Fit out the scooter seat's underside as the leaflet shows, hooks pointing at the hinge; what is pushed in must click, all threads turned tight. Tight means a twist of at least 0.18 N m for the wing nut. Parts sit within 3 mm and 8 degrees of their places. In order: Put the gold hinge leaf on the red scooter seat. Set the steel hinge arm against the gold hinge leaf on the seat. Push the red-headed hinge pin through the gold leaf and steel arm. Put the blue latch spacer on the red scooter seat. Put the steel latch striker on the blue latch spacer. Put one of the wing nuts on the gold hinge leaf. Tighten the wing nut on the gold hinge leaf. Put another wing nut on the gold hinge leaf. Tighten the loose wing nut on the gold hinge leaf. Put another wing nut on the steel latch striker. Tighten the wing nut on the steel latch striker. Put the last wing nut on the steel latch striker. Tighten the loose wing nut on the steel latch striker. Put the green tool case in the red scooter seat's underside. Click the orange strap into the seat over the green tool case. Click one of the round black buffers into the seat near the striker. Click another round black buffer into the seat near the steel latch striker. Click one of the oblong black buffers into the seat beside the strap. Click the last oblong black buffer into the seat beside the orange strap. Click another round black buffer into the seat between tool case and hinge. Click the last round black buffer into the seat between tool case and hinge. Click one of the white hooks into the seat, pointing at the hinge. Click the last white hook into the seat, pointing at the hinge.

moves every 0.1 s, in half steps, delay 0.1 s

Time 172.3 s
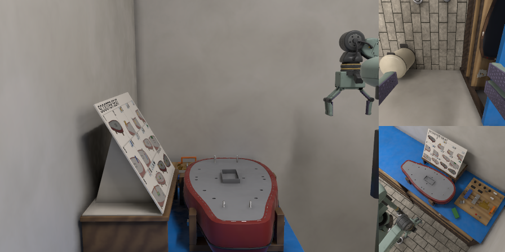C509 R636541592500600500400500500120e717518578

hold
B501499502
B503498508
B507495517
B511493525
B515490534
B517489541
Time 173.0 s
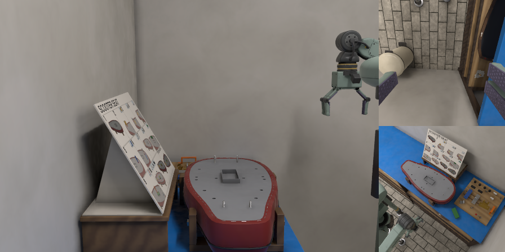C509 R632541593500600500400500496120e714518583

B520487549
B523485556
B527483562
B529482567
B531481572
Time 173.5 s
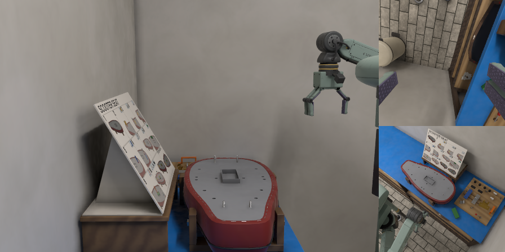C509 R617541598500600500402500478120e699518602

B533480578
B535479581
B536478582
B536478584
B537478586
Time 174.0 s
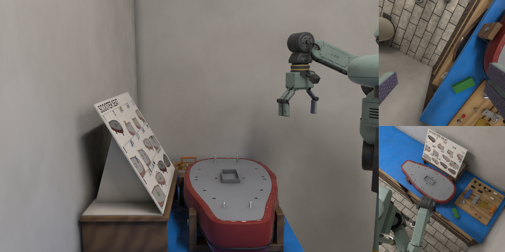C509 R593541599500600500412500452120e671518625

B536478584
B536479583
B535479581
B534479579
B532480575
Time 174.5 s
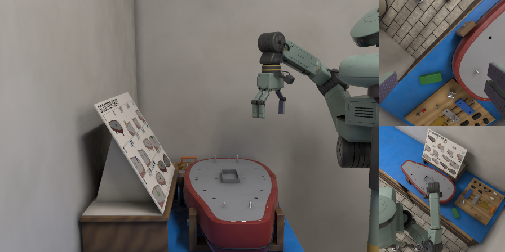C509 R567541593500600500430500428120e634518641

B530481572
B527483564
B525484559
B523486553
B520488546
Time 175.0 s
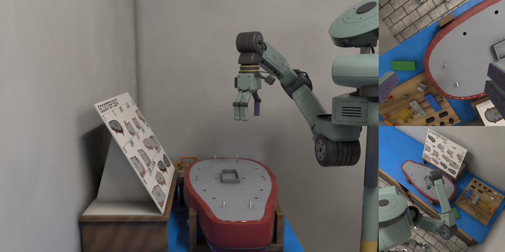C509 R549541582500600500450500413120e602518645

B516490538
B512492529
B508494520
B505496512
hold
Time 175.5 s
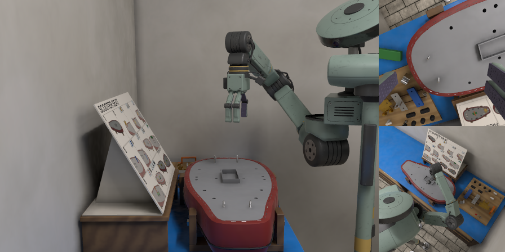C509 R540541575500600500461500408120e585518644

hold
hold
hold
hold
R490508523500508500500
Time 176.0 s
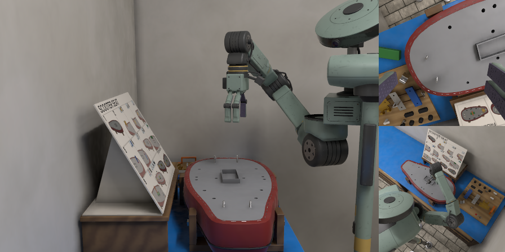C509 R540541575500600500462500408120e584518644

R478518549500516500500
R467530577500524500500
R460536591500528500500
R458540598500530500500e534534528
R456540601500532500500
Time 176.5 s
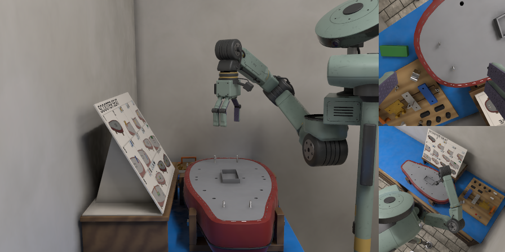C509 R533548591501600500446500416120e588524649

R456542601501532502500
R457542596502530501500e534512512
R457546596502530501500e536496503
R457546596502530501500e526500504
R457548594501530502500e511516510
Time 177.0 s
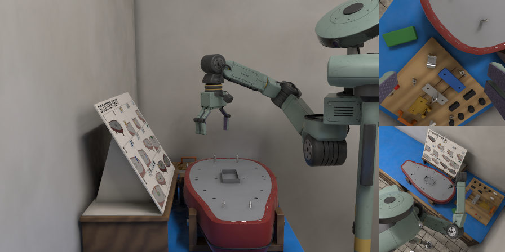C509 R522559616501600499425500434120e597529654

R457550594501528502464
R458552592502528501500
R458554592502528501500
R457556594502530501500
R457558594501530502500
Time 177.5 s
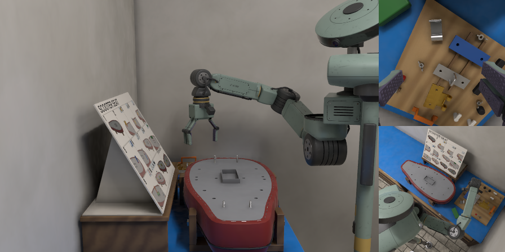C509 R511572640501600499411500455104e597535656

R458558592501530502500
R458560590502528501500
R460560589502526501500
R461558587502526501500
R467548571502522501500
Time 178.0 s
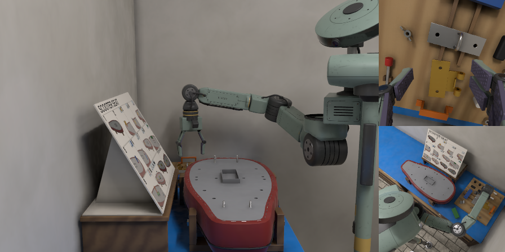C509 R501588663501600499402500478084e590543657

R471538555502518501500
R483520531
R493508512501504502500
hold
hold
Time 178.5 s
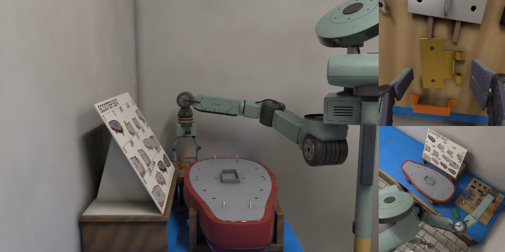C509 R497595673500600499401500489084e584547657

R498512499
R498524499502500499500
R498534501
R500534500
R500526500
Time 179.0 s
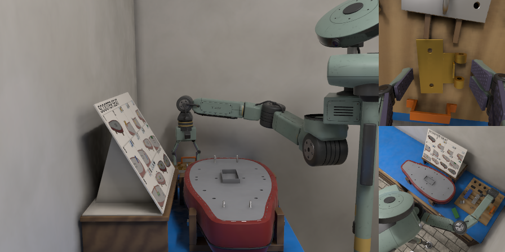C509 R496600673500600500401500489084e584549657

R500518500
R500510500
hold
hold
R500500500500500500479
hold
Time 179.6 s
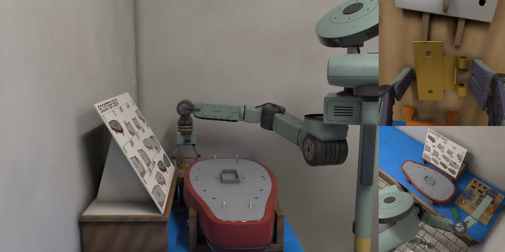C509 R496603673500600500401500489084e585551658

hold
hold
hold
hold
hold
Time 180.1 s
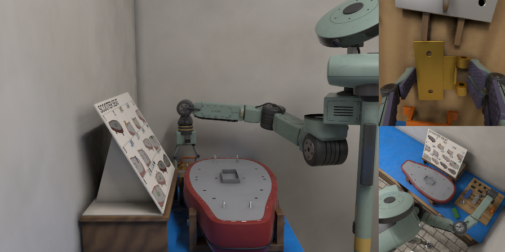C509 R496603673500600500401500489075e585551658

hold
hold
hold
R500500506
R499500513
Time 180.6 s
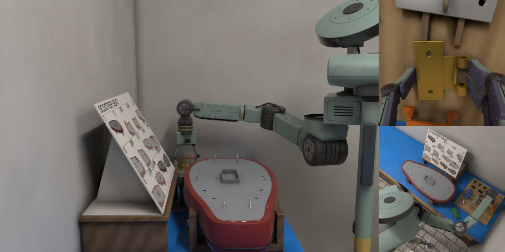C509 R496603673500600500401500489075e585551658

R500498516
R501498512
R500494508
R499486504
R500464500
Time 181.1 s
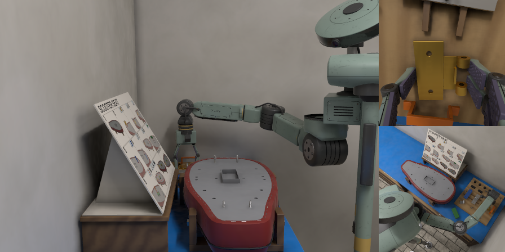C509 R496603676500600500401500489074e584551658

R500442492
R504432462501492502500
R512434429500486500500
R516444403500480500500
R517454392499478498500
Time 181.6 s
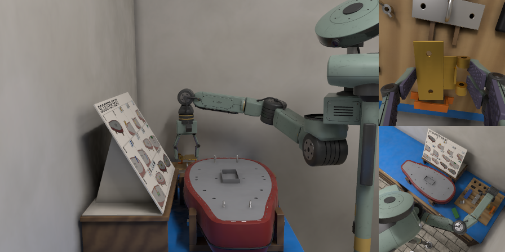C509 R497590669499600501401500484074e586544657

R516462390498478499500
R518462390498478499500
R518462390498478501500
R517462386500476500500
R518462390499478498500
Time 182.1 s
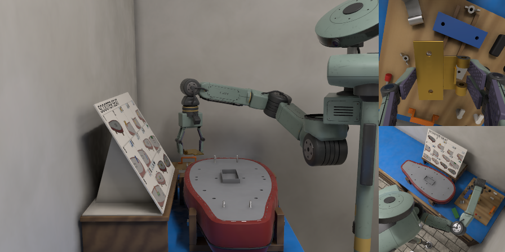C509 R502579641499600501406500465074e589538656

R518462388498478499500
R518464388498478499500
R517464386498476499500
R516464388498476499500
R515466386498476501500
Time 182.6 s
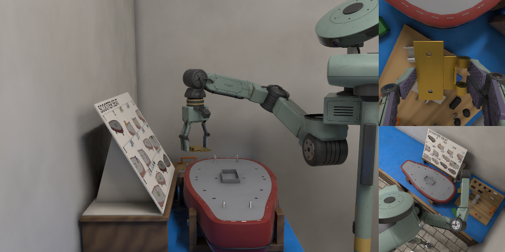C509 R506570612500600501415500447074e584532652

R517476386500478500500e461472471
R519486383500476500500e456474468
R517494386499478498500e454478467
R517498384498476499500
R518502381498476501500
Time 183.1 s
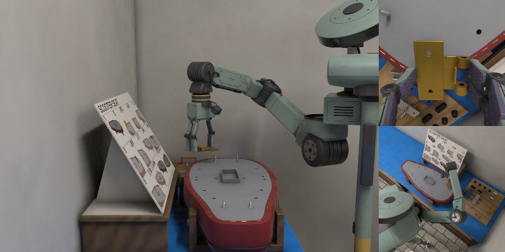C509 R511564583500600501428500431074e574525644

R519502383498476501500e425510458
R518504381498476501500e418514449
R516504382498476501500
R517504386500478500500
R521504383500476500500e420512424
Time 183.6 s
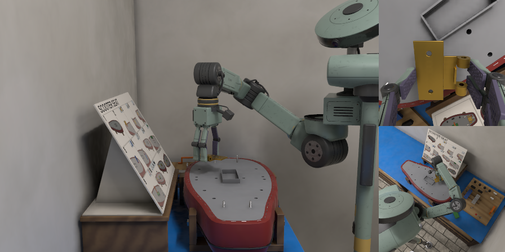C509 R515565553499600500444500417074e556524632

R519504383498476501500e420518418
R517506384498476499500
R517504384500478500500
R519504383500476500500
R517504386498476501500e452510399
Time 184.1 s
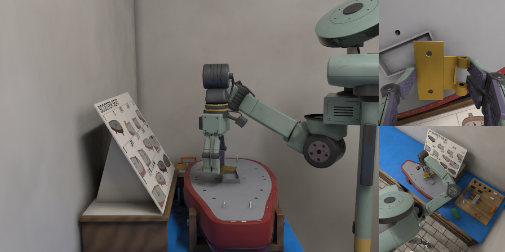C509 R520566523500600501463501407074e538525609

R519504383498476501500e450526391
R519504383498478501500e462522388
R518504381498476501500e478508388
R517504384498476501500
R516504390498478501500
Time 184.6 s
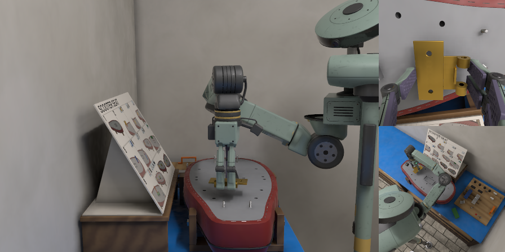C509 R525568493500600501483501401074e528528581

R515510407498482501500
R510514435499486502500
R504512468
R499504490498498501500
hold
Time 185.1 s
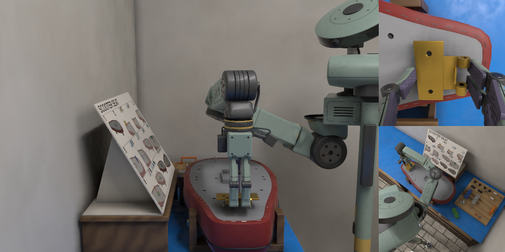C509 R529570473499600500497500400074e528529561

hold
hold
hold
R499502502
R499504502
R501506502
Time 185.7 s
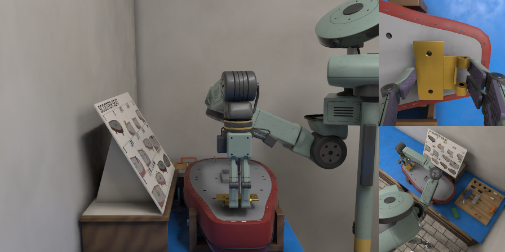C509 R528571473500600500497500400074e528529561

R500508500
R500510500
R500510500
R500508500
R500508500
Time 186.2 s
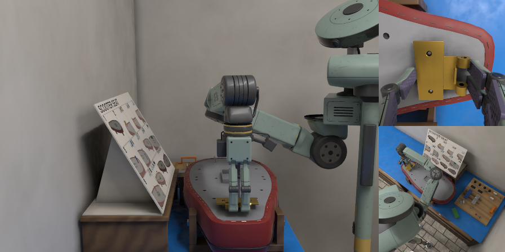C509 R528573473500600500497500400074e527530562

R500510500
R500510500
R500508500
R500508500
hold
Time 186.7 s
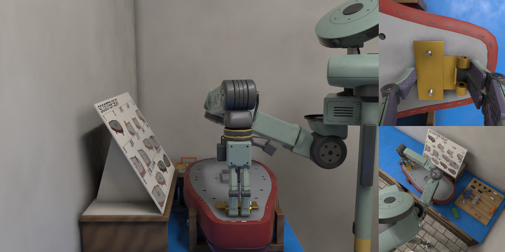C509 R528575473500600500497500400074e527531562

hold
hold
R500502500500500500511
hold
hold
hold
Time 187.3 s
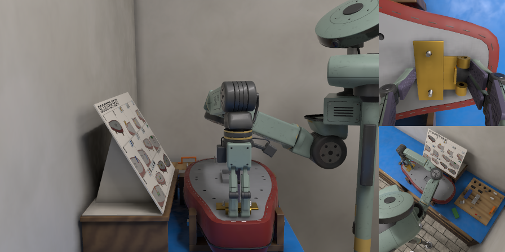C509 R528576473500600500497500400080e527532562

hold
hold
R501486504500502500460
R501460510500504500460
R499450535500518500460
R497460575500538500460
